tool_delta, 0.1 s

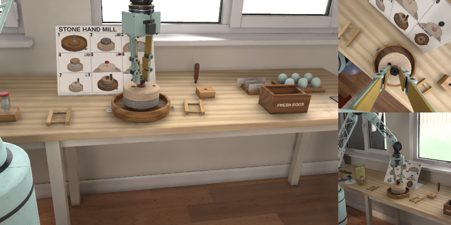R -88 443 1229, 0 100 0, 72 0 70, 33. Base. Camera 586, 2 43 90, 100 -4 0

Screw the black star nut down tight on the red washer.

R500500503500500542467 B500500500
